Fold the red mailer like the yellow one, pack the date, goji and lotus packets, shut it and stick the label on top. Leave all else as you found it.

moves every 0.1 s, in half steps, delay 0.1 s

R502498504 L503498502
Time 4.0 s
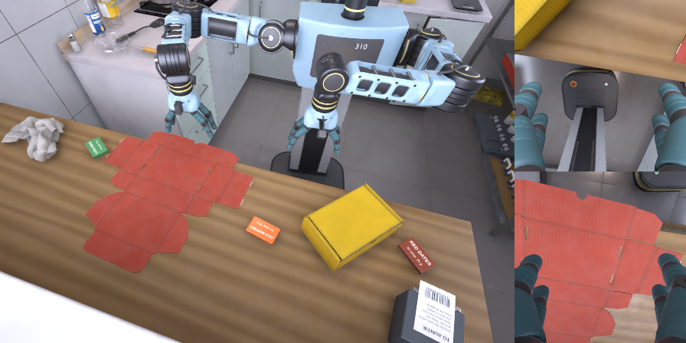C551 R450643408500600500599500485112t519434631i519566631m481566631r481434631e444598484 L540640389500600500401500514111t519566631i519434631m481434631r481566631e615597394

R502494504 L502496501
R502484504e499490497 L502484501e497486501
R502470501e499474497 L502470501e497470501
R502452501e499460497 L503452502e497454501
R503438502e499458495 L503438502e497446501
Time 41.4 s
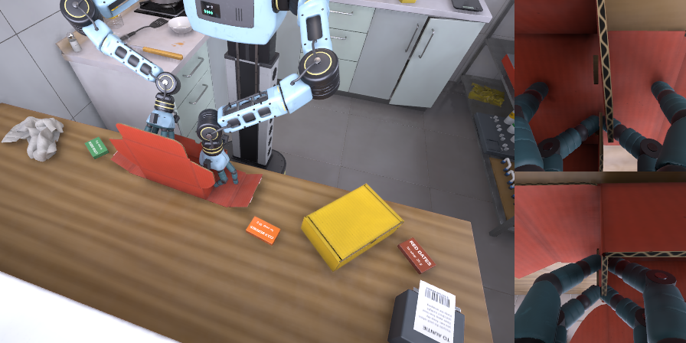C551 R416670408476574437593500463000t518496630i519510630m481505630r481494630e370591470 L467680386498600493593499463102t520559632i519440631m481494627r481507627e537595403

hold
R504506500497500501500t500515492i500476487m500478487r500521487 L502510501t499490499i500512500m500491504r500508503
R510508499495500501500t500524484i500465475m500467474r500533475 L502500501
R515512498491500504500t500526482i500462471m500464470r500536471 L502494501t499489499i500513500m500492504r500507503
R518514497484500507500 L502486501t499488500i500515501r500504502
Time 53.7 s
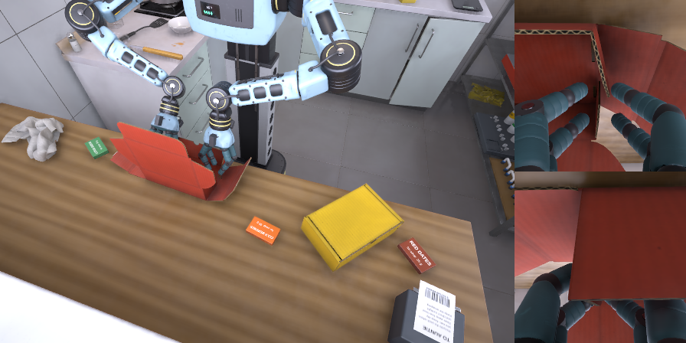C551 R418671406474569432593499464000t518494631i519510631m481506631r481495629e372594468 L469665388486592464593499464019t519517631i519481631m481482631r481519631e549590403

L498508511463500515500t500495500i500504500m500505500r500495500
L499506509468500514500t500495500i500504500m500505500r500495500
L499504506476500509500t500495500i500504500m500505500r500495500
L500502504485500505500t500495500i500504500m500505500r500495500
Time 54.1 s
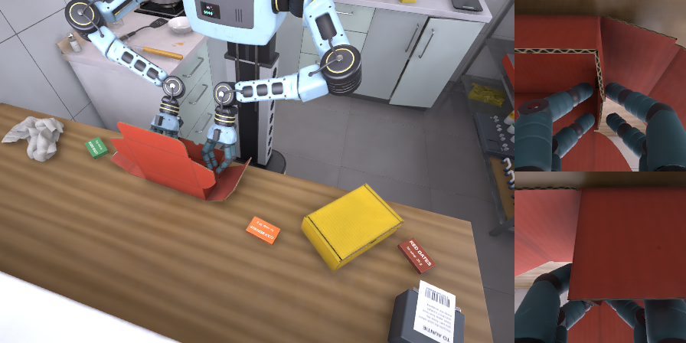C551 R419671406474569432593499464000t518494631i519510631m481506631r481495629e372594468 L469666389480583447593500464008t519511631i519486631m481488631r481513631e550594405

Lt500495500i500504500m500505500r500495500
Lt500495500i500504500m500505500r500495500
L500500500i500504500m500505500r500495500
L498502499t500498499i500502499m500502499r500498499
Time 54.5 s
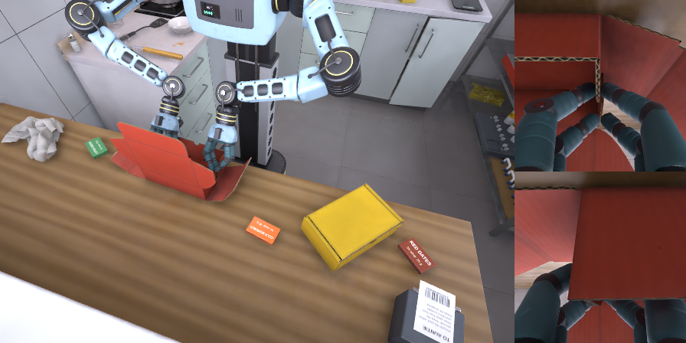C551 R418671406474569432593499464000t518494631i519510631m481507631r481495629e372594468 L469666389479581445593500464000t519506632i519489631m481493631r481508631e550595405

L496504495t500494497i500509496m500508496r500492496
L494508494t500490494i500516492m500515492r500485492
L493510491t500488493i500519490m500517490r500483490
L493512491t500489494m500517491r500483491
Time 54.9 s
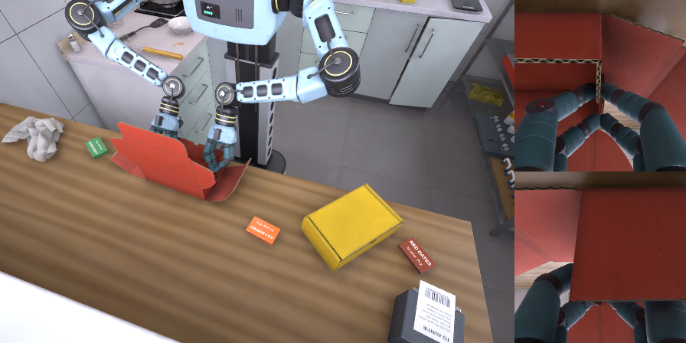C551 R418672406474569432593499464000t518494631i519510631m481507631r481495629e372594468 L468667388479581445593500464000t518505630i519491630m481495630r481506630e549595405

L493510491i500518491
R499504502
L498506496
hold
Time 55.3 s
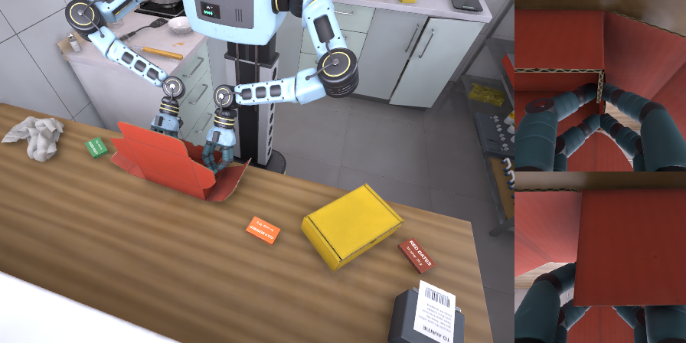C551 R418672406474569432593499464000t518494631i519511631m481507631r481495630e372594468 L467668387479581445593499464000t518505630i519491630m481495630r481506630e549595405

hold
L499508497
L498510496
L498510496
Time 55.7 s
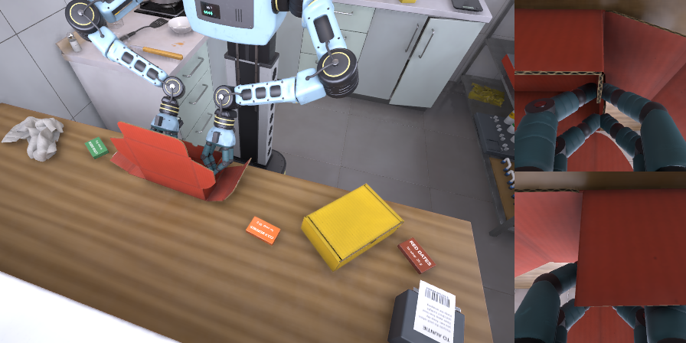C551 R418672406474569432593499464000t518494631i519511631m481507631r481495630e372594468 L467668387479581445593500464000t518505630i519491630m481495630r481506630e549596405

hold
hold
L500506500
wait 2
L500500500
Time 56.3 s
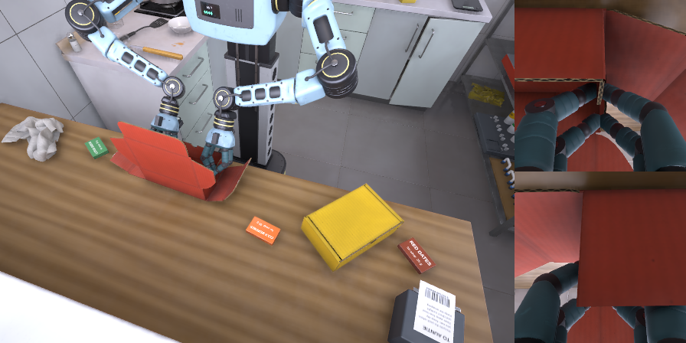C551 R418672406474569432593499464000t518494631i519511631m481507631r481495630e372594468 L467669387479581445593500464000t518505630i519491630m481495630r481506630e548596405

hold
hold
L500500500
L500500500500500500500
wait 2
Lm500516491r500484491
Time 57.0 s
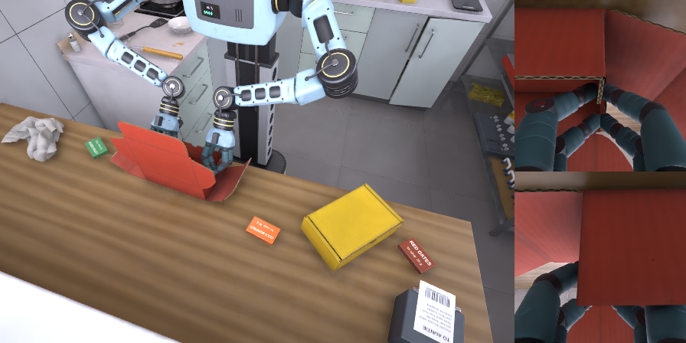C551 R418672406474569432593499464000t518495631i519510631m481506630r481495630e372594468 L467668387479581445593500464000t518505630i519491630m481495630r481506630e548596405

Lm500515491r500485491
Rt500509496i501487494m501489494r501510495 Lt500494498i500509496m500507496r500493496
Rt500513494i501482491m501483491r501515492 L500504500t499500500i500501500m500498500r500502500
Rt500513493i501481490m501483491r501516491 Lt500502500i500498500m500495500r500505500
Rt500513493i501480490m500483491 L501506498t500504500i500496500m500493500r500506500
Rt500513493i501479489m500482490r500515492 Lt501512500i500489500m500488501r500511501
Rt500514492i501478488m500481489r500517491 Lt500524500i500476500m500478501r500522501
